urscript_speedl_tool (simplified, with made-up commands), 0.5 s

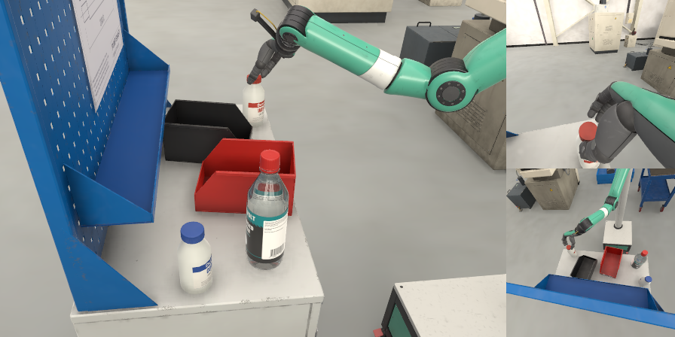R 22 469 1166, -49 85 19, 35 0 94, 53, tips 22 22 153, 30 95 154, 6 96 154. Camera 631, 1 57 82, 100 -2 0

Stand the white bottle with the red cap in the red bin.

speedl(in_tool([0.000, -0.001, 0.015, 0.00, 0.00, 0.00]), a=5)
rq_move(155)
set_thumb([-0.001, -0.005, 0.002])
set_index([0.000, -0.001, 0.001])
set_middle([0.000, -0.005, 0.001])
